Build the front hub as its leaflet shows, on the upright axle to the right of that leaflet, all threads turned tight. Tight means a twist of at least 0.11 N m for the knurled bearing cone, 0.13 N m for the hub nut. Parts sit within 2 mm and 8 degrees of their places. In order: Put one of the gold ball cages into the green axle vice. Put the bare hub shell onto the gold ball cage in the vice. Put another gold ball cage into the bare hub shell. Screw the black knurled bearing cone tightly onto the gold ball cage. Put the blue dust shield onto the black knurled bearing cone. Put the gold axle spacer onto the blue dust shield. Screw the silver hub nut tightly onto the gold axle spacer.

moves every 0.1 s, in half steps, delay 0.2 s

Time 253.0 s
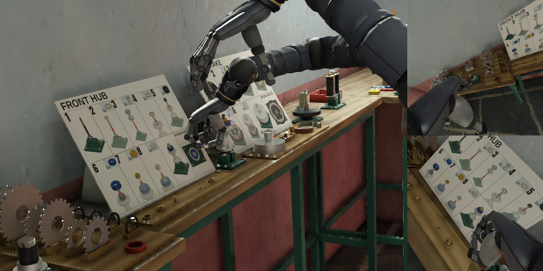C513 R497605678499600500402500521005t518532606i518560608m506544564r490542558l478541552e579556731 L512544533500600500599500488096t515512623i521394624m504394625r487393622l472396602e577542479

R532456591500514500500
R532456589500514500500
R530460583500512498500
R526466576500512498500
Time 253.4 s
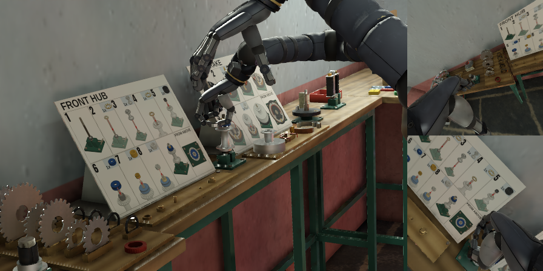C513 R503597695499600500405499530005t518532606i518560608m506544564r490542558l478541552e589553738 L512544533500600500599500488096t515512623i521394624m504394625r487393622l472396602e577542479

R519482555500508500500
R512498532502504500500
R505504513502502500500
hold
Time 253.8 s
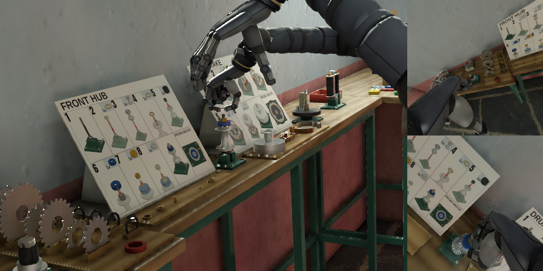C513 R508591710500600500407500536005t518532606i518560608m506544564r490542558l478541552e601551743 L512544533500600500599500488096t515512623i521394624m504394625r487393622l472396602e577542479

Rt499502499i501495498r500501500
hold
R500502500
R500506500
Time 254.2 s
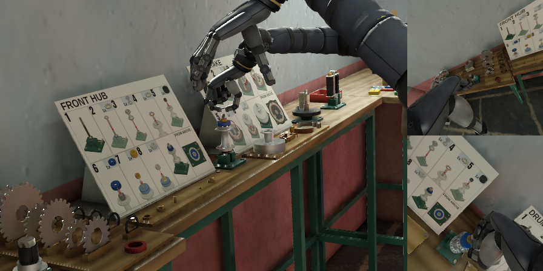C513 R509592710500600500407500537005t517532606i518560608m506544564r490542558l478541552e601551743 L512544533500600500599500488096t515512623i521394624m504394625r487393622l472396602e577542479

R500510500
R502510500
R502510500
R500508500
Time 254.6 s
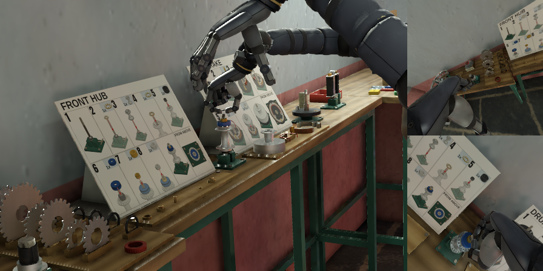C513 R509593710500600500407500537005t517532606i518560608m506544564r490542558l478541552e601551743 L512544533500600500599500488096t515512623i521394624m504394625r487393622l472396602e577542479

R500510500
R500510500
R500508500500504500500
R500506500500516500500
